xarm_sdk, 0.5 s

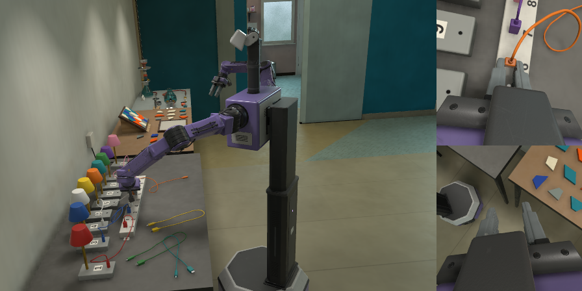R 530 -472 1153, 19 62 -76, 97 -23 5, 40. L 519 441 870, 36 -56 -74, -85 -53 -1, 16. Base. Camera -678 1749 1757, 44 -82 -36, -89 -46 -4
right.set_servo_cartesian([530.1, -471.5, 1153.2, 176.1, -40.0, 79.0])
right.set_gripper_position(364)
left.set_servo_cartesian([518.8, 441.2, 869.6, -179.6, -41.9, -58.2])
left.set_gripper_position(142)
base.move(0.0, 0.0, 0.0)

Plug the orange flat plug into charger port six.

right.set_servo_cartesian([533.1, -469.7, 1153.0, 176.3, -39.9, 78.9])
left.set_servo_cartesian([518.3, 441.9, 868.4, -179.7, -40.8, -58.1])
left.set_gripper_position(406)
